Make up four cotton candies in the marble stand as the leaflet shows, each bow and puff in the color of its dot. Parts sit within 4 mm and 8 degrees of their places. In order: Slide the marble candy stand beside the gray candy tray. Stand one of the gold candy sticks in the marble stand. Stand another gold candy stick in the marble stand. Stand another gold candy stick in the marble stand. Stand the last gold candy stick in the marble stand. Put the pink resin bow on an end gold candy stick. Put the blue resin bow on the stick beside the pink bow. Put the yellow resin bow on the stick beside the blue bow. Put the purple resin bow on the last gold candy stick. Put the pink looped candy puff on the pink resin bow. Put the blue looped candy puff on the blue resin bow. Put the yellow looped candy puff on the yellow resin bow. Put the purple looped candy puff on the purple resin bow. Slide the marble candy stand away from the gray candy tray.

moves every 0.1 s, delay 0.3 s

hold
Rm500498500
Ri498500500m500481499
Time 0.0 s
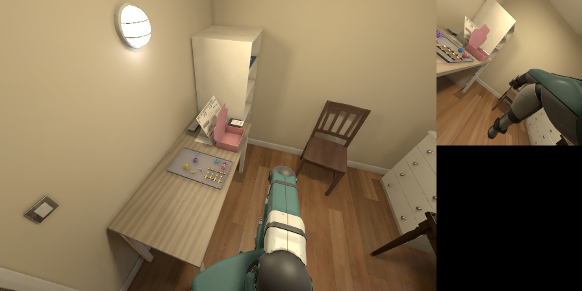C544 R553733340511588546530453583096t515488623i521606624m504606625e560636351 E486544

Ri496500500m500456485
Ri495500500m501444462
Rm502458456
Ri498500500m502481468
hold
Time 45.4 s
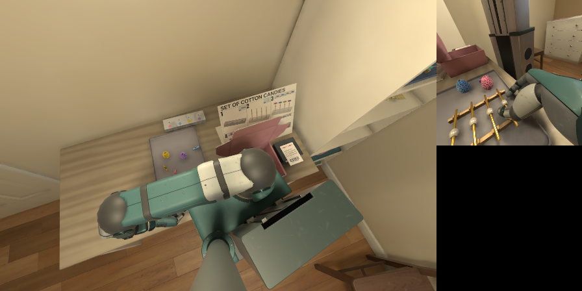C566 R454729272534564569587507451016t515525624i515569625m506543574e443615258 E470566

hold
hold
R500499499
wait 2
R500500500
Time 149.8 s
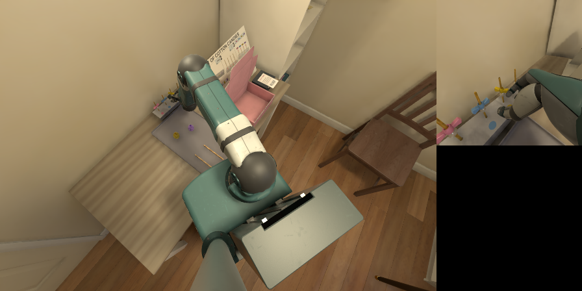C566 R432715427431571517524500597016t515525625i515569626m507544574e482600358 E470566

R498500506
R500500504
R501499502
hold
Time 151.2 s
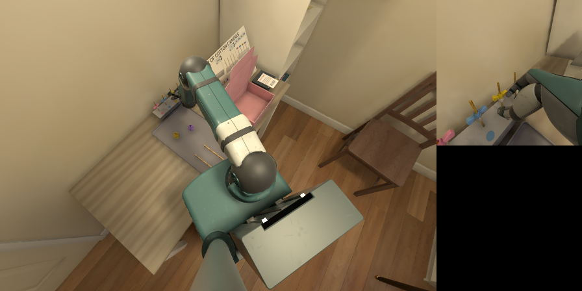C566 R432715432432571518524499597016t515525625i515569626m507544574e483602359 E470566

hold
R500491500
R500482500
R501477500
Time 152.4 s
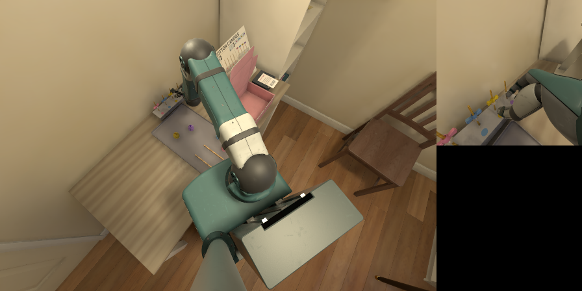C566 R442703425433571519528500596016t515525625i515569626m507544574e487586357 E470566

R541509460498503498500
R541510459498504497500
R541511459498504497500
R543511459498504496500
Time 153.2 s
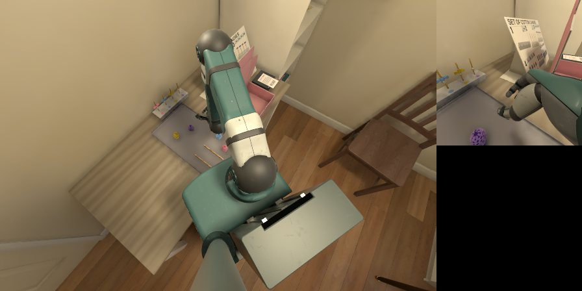C566 R480710391441577524539501592016t515525625i515569626m507544574e499584361 E470566

R547512465496506492500
R544511467496506492500
R540511470496506492500
R533510475496505493500
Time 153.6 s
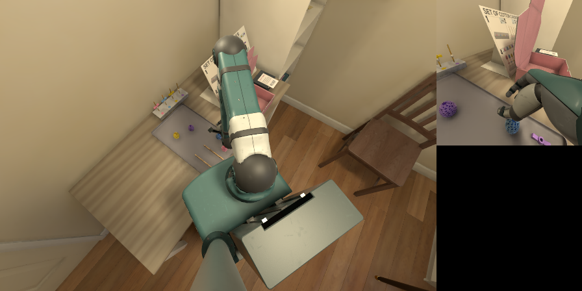C566 R500716375450583526546501589016t515525625i515569626m507544574e510592366 E470566

R525507482496504494500
R513503490
R505501497
hold
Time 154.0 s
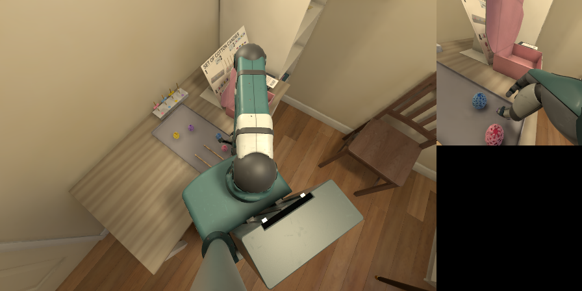C566 R518721362462589525554500584016t515525625i515569626m507544574e526600369 E470566

hold
hold
hold
hold
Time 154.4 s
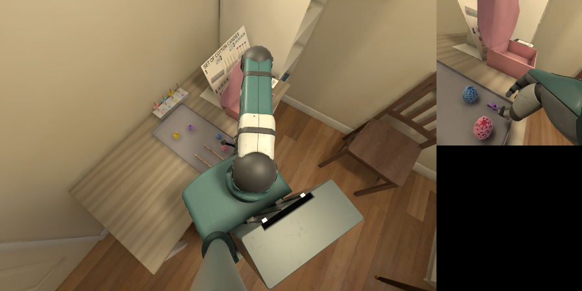C566 R521721359465591523555500583016t515525625i515569626m507544574e530601369 E470566

R500500501
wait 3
R497505503500499500500
R494511505500498500500
R493515505500497500500
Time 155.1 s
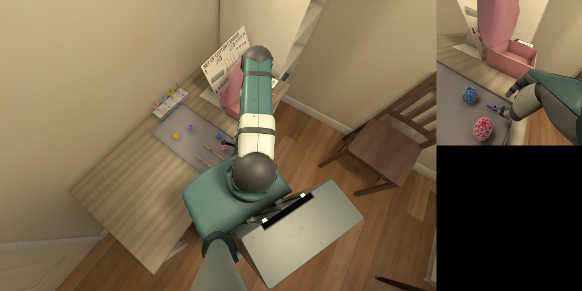C566 R521721359465591523555500583016t515525625i515569626m507544574e530601369 E470566

R493515505500497500500
R495513503500498500500
R498511502
R499507501
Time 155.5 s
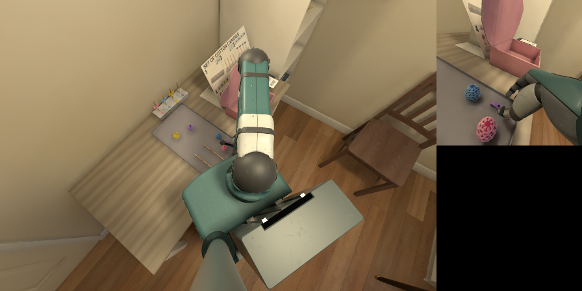C566 R519726361464591523553500585016t515525625i515569626m507544574e528604369 E470566

R500502500
hold
hold
Rt500506500i500495500
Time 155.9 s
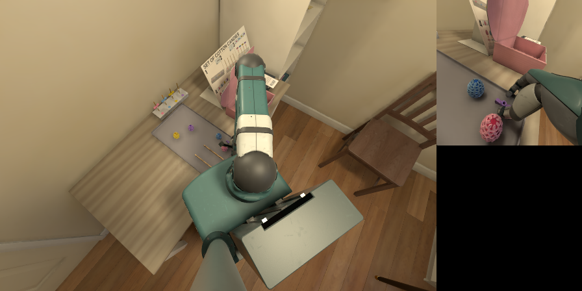C566 R518730362464591522551500586016t515525625i515568625m507544574e526608370 E470566

R500499499
Rt500506500i500494500
Rt500505500i500494500
Rt500505500i501494500
Rt500505500i501494500
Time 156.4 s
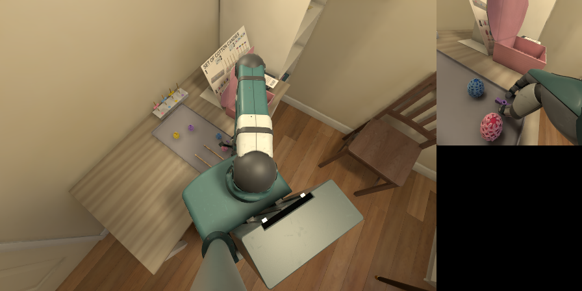C566 R518730362464591522551500586010t515530625i515564626m507544574e526608370 E470566

Rt500505500i501494500
Rt500503499i500497499
Rt501506497i501494497m500499497
Rm500500497
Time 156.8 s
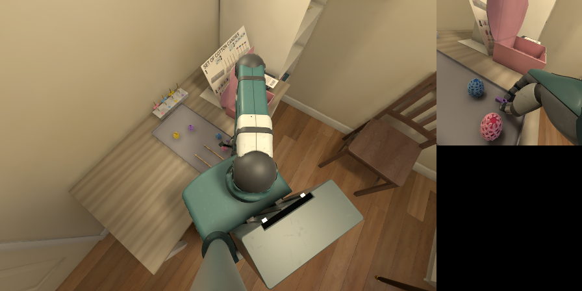C566 R518730362464591522551500586003t515534625i516559626m507544574e526608370 E470566

R499501500t500509498i501492498m500500497
Rm500500497
Rm500500497
hold
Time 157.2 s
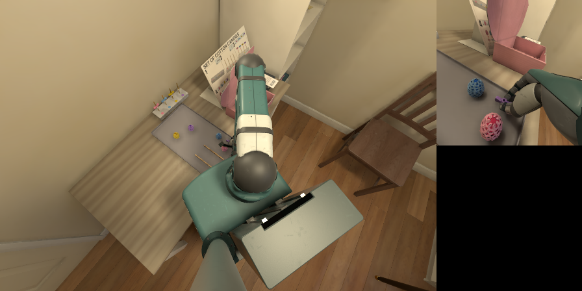C566 R518730362464591522551500586001t515535624i516558625m507544572e526608370 E470566

R500500500t501508498m500500497
hold
hold
R500494500
R499486501
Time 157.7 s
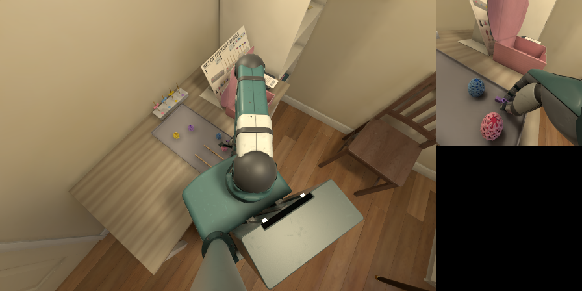C566 R518730362464591522551500586000t515535625i516557626m507544568e526608370 E470566

R494479504501498500500
R487474508502496500500m500500499
R477470514503493501500
R468467520503491502500
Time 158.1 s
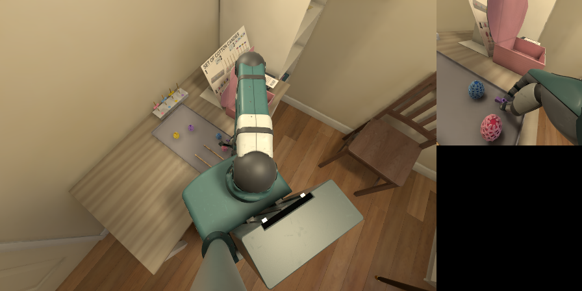C566 R518727362463591522551500586000t515535625i516558626m507544567e526605369 E470566

R462467525504490502500
R461470529504490502500t502508497i501492497m500500499
R460475534504491503500
R458479537503492503500
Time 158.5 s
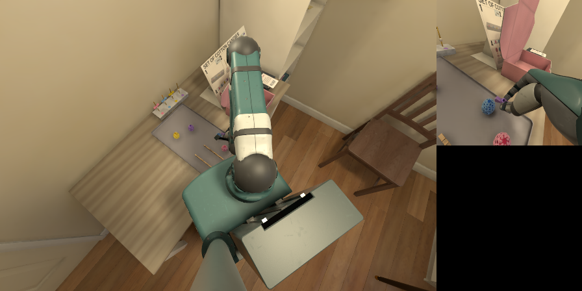C566 R509715368460589521543497590000t515535625i516558626m507544566e517590367 E470566

R458483540503493503500
R459486541502494503500
R460489542502495502500
R461491542501495502500
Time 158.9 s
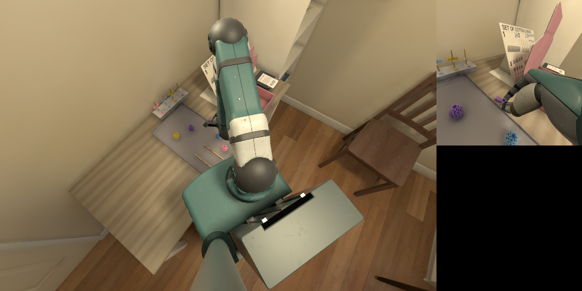C566 R491703382454587520530494595000t516535624i516557626m507544565e505574359 E470566

R463493542500496501500
R466494542500497501500
R468495542500497500500
R470495543499497498500
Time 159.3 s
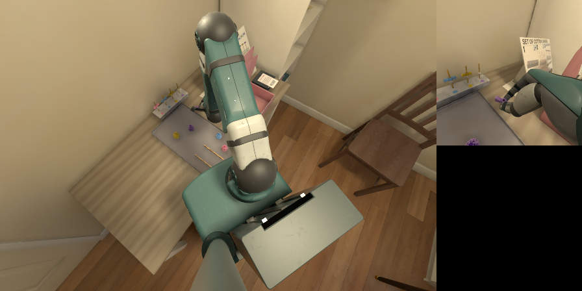C566 R473698400450585518522492597000t516535624i516557626m507544565e498570354 E470566

R473496542498497498500
R477497541498498497500
R480498541498498497500
R482498540498498497500
